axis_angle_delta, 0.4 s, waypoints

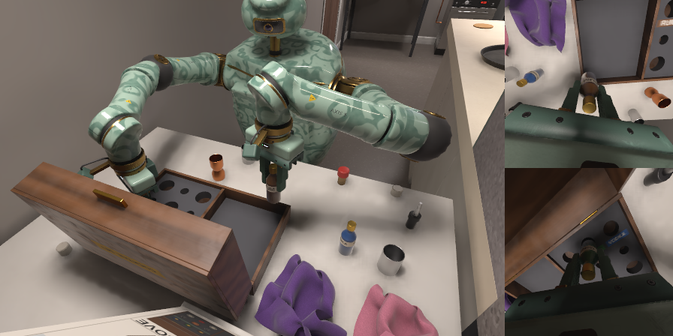R 661 -52 99, 1 -1 -100, -26 -96 1, 31. L 499 196 165, 1 0 -100, -17 -98 0, 31. Base. Camera 894 421 584, -63 -44 -64, -54 84 -5

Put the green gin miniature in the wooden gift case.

right position: 0.1 0.1 -0.5; rotation: -0.05 0.73 0.68 0.1; gripper: 2.6
left position: 0.0 0.0 0.0; rotation: 0.04 0.45 -0.89 0.6; gripper: 2.7
base: 0.0 0.0 0.0
